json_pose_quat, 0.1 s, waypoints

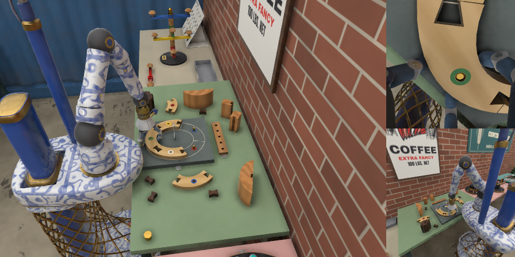R 248 235 41, 2 0 -100, 42 -91 1, 67, tips 0 -38 146, 43 24 146, -32 19 146. Base. Camera 366 -856 1068, 8 74 -67, 99 -12 -2
{"arm": {"position": [0.248, 0.235, 0.041], "rotation": [0.002, 0.977, 0.214, 0.009], "gripper": 0.067, "thumb": [0.000, -0.038, 0.146], "index": [0.043, 0.024, 0.146], "middle": [-0.032, 0.019, 0.146]}, "base": [0.000, 0.000, 0.000]}

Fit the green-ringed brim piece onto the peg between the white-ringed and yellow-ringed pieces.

{"arm": {"position": [0.248, 0.235, 0.042], "rotation": [0.001, 0.976, 0.218, 0.009], "gripper": 0.082, "thumb": [0.000, -0.046, 0.146], "index": [0.047, 0.027, 0.146], "middle": [-0.041, 0.024, 0.146]}}
